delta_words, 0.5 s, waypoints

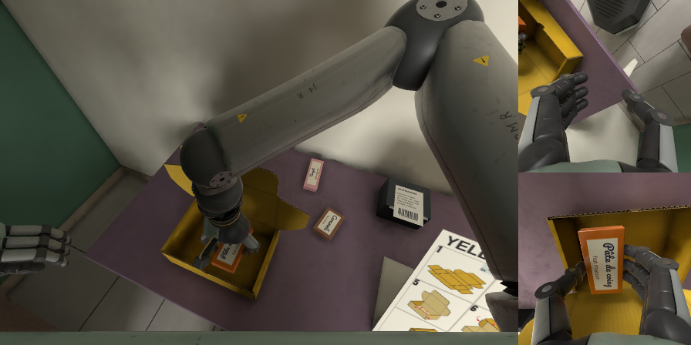R -60 532 201, 1 100 -1, -93 2 38, 50, tips 0 -34 145, 23 33 147, 0 33 147, -23 33 147. L -413 466 147, 40 91 14, -86 42 -30, 50, tips 0 35 145, 23 -33 147, 0 -33 146, -23 -33 146. Base. Head 0 52. Camera 657, 0 79 61, 100 0 0

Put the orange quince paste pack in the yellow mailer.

R left 38 down 13 away 15 tipaway 0 close 15t500515497i500491499m500491499r500491499 L right 0 tipaway 0 close 1t500500500i500500500m500500500r500500500 B500500500
